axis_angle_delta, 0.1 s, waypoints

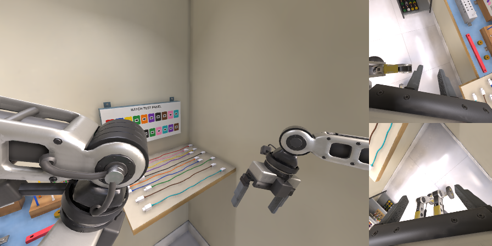R 345 -337 112, 16 25 -95, -27 -92 -29, 110. L 321 76 184, 14 48 -87, 96 -28 0, 36. Base. Head -22 17. Camera 126 -36 442, 89 -36 -28, -38 -92 0

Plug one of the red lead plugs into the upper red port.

right position: 2.0 2.7 -0.8; rotation: 0.93 -0.24 -0.26 6.8
left position: 0.1 0.0 0.0; rotation: -0.52 0.23 -0.82 0.6
base: 0.0 0.0 0.0
